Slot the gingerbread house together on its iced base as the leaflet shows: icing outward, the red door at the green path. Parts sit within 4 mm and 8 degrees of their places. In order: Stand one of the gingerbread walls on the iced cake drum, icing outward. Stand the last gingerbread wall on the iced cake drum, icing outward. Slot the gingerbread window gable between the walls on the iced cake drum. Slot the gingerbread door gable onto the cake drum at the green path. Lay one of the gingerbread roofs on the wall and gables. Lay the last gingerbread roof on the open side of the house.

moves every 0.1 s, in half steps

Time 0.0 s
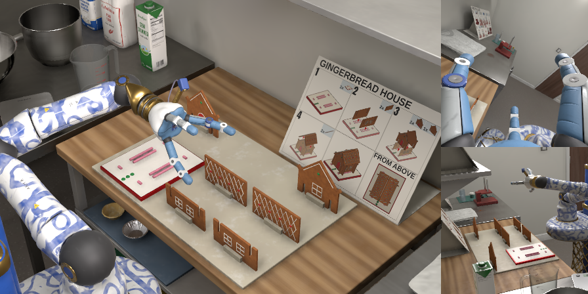C537 R486718554572515432432498427142t500418647i571541647m429541647e370729564

hold
R500496500t500506500i495497500m505497500
R500494500t500512500i490494500m510494500
R500494500t500511500i490494500m510494500
Rt500509499i491495499m509495499
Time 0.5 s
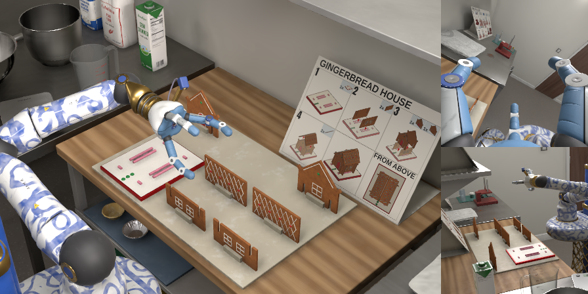C537 R486717554572515432432498427124t500430647i560535647m440535647e370728564

Rt500506500i491495500m509495500
Rt500505500i490495500m510495500
Rt500506500i490494500m510494500
Rt500507500i490494500m510494500 B500500501
Rt500508500i490494500m510494500 B502502508
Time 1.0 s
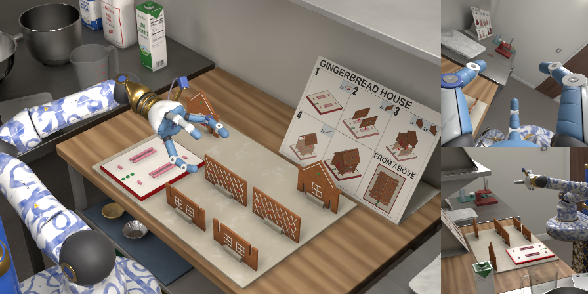C537 R486717555572515432432498427095t500440647i546527647m454527647e370728564

Rt500508500i490494500m510494500 B505505520
Rt500508500i490494500m510494500 B508508532
Rt500508500i490494500m510494500 B510510543
Rt500508500i489494500m511494500 B512513553
Rt500511500i489494500m511494500 B514515562
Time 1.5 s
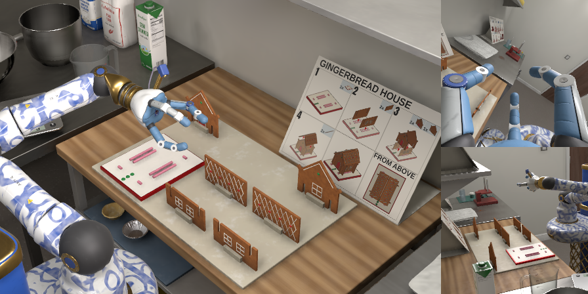C537 R476717572582515444444498417063t500453647i531518647m469518647e361728563

Rt500512500i490494500m510494500 B515517569
Rt500512500i495497500m505497500 B516518574
Rt500512500i496498500m504498500 B517519576
Rt500507499i498499499m502499499 B517520577
Rt500510497i485491494m515491494 B517519576
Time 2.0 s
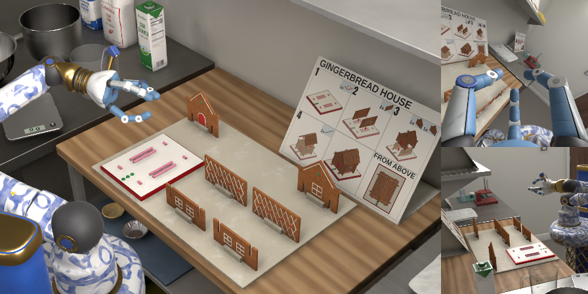C537 R450717598594515469469498405039t500470646i523513646m477513646e342728558

Rt500503500i499499500m501499500 B516518573
Rt500504500i496498499m504498499 B515517568
Rt500500501i507504502m493504502 B514515560
B512512552
B510510542
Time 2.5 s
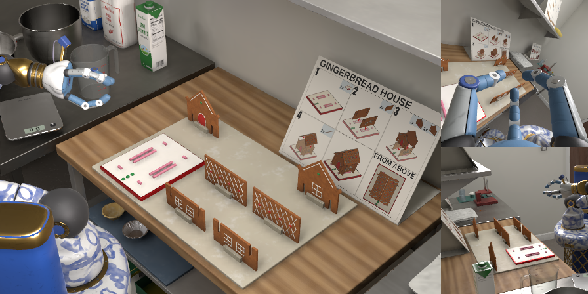C537 R424717614599515492492498400035t500474646i521512646m479512646e328728550

Rt500500501i502501501m498501501 B507507530
B504504517
hold
hold
hold
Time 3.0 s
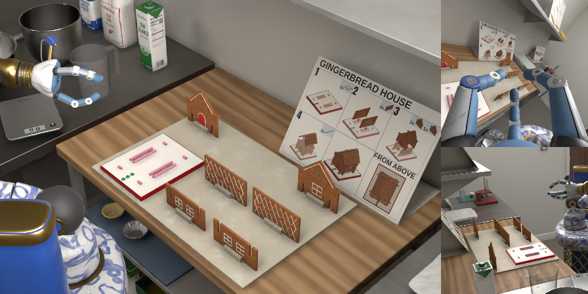C537 R419717616599515496496498400037t500474647i523513647m477513647e325728547

hold
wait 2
R503496497503500503500
R506492494506502506500
R511490490508502512500
R516486486512502515500
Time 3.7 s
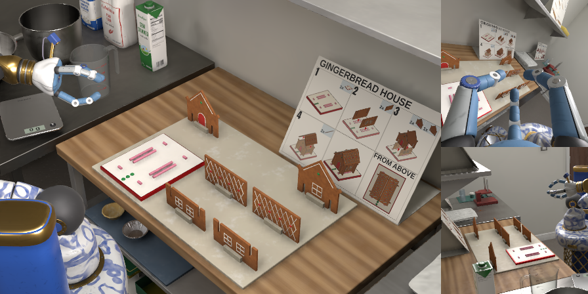C537 R420716615598520496495502400037t500474647i523513647m477513647e326725547

R522484479516504520500e518450490
R527482475519506525500e523440488
R534482471523508528500e528436488
R541484466524510532500e534432488
R547488464525512536500e543426489
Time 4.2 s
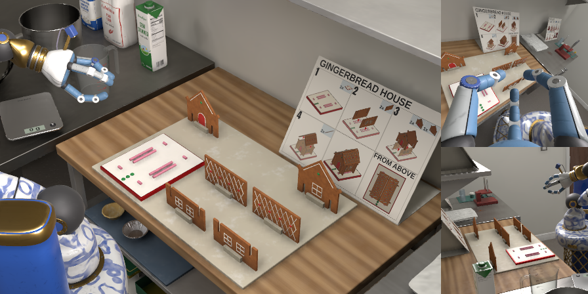C537 R428712608590544496487518403037t500474647i523513647m477513647e332709544

R554494462527514541500e553420488
R561500457527516546500e564418488
R567508455527518548500e574418489
R571518454526522550500e585418489
R572528451524524555500e597420491
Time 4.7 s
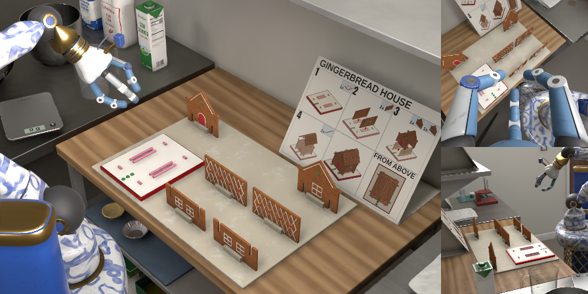C537 R443714597562578499461531413037t500474647i523513647m477513647e351687540

R571538449521516558500e608424487
R561548455513492561500e614434481
R544548469507458555500e608448477
R528542484506434542500e594464477
R519538493509426531500e583474481
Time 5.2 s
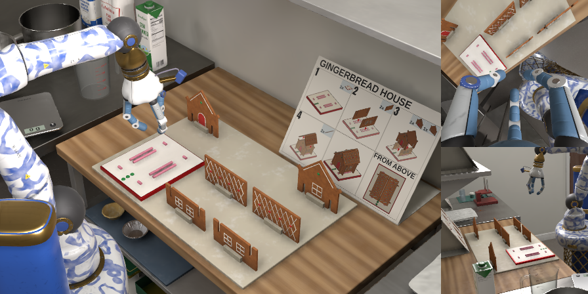C537 R456726588513598514466518408037t500474647i523513647m477513647e380671536

R516538497513424525500e579480489
R516542498519422523500e580484499
R517544500522424520500e579488508
R516546503526428514500e576492518
R514546504529430511500e573494525
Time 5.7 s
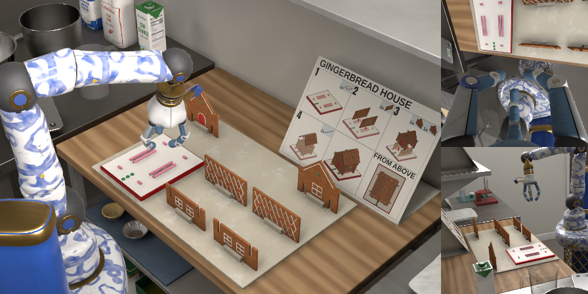C537 R459737588477593528529534410037t500474647i523513647m477513647e401667536

R514546504530432506500e569498533
R514546504530436502500e563502539
R514546504532440499500
R514542504532442495500
R513540502533446491500e538510554
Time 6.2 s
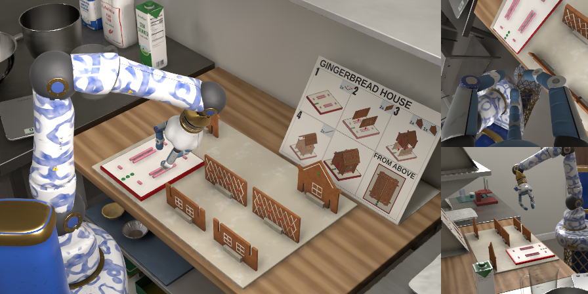C537 R463749590456583534569555454037t500474647i523513647m477513647e418667547

R513536502531448487500e530512560
R513530502530450483500e521514560
R516526498529454481500e516514556
R515522499526456478500e509514556
R513518500523458475500e502514554
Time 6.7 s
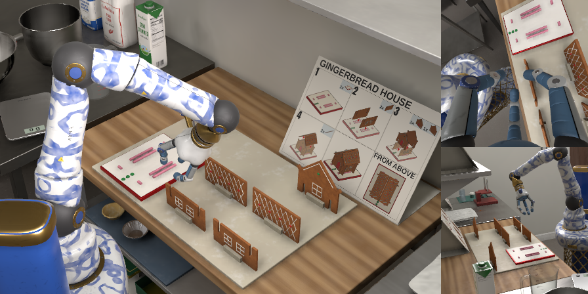C537 R466757590452580536587549505037t500474647i523513647m477513647e423671563

R513512502523458475500e497516552
R513508502520460474500e494516549
R513504502519462474500e491516546
R511500500517464475500e487514543
R511498502513468476500e485514537
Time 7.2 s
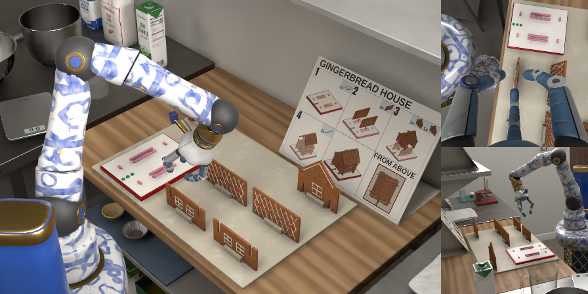C537 R470759590459584536586524544037t500474647i523513647m477513647e422675576

R511496502511472477500e486514533
R510496503510474480500e487512528
R507494502509478482500e487510524
R505494502505482485500e490508519
R503496503505484490500e492506513
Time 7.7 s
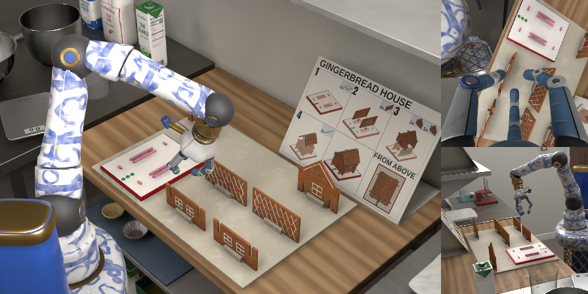C537 R473758591467588535577504564037t500474647i523513647m477513647e418678583

R503498501504490492500
R503498501501494496500e496504506
R500498500
R500500500500500500500
hold
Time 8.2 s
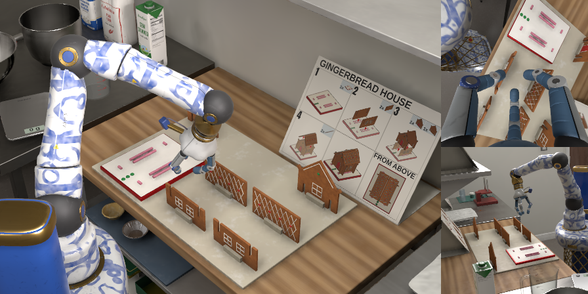C537 R473758591468588534573500568037t500474647i523513647m477513647e417679584

hold
R499518503
R495538504
R495556504e514514523
R493566505t500504500i497499500m503499500e519520529
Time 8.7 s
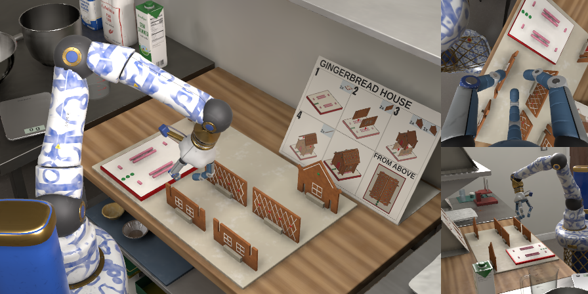C537 R472765592468588534573500568037t500474647i523513647m477513647e419680587

R493568505498500501500t500506500i495497500m505497500e522522526
R494566502t500506500e523524524
R496560501500500500500t500506500i495497500m505497500e523524522
R498552501t500506500i495497500m505497500e522522520
R499542496t500506500i495497500m505497500
